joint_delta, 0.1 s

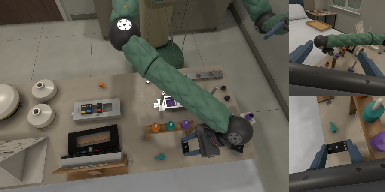R joints 84 23 -93 56 -118 109 133, 1001 -307 116, -14 -58 -80, -97 23 0, 47. L joints 53 20 -25 101 -97 63 -26, 869 9 428, 32 -93 -18, -95 -32 -5, 110. Torso joints 620. Camera 1105 -517 835, -45 15 -88, 32 95 0

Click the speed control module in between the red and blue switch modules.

R525534490570485481434490 L500500500499500500500500
